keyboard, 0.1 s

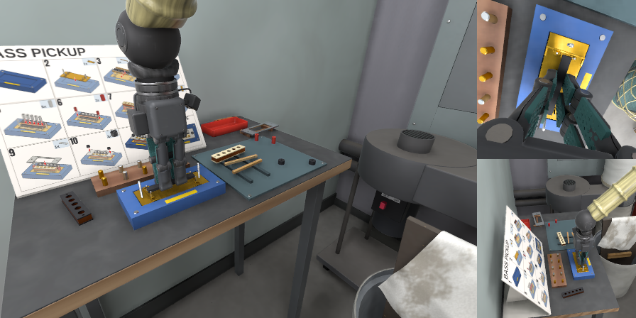R -126 229 394, 1 100 1, 60 0 -80, 11. Camera 274, 0 44 90, 100 -1 0

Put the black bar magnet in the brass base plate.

> d1 f3 x4
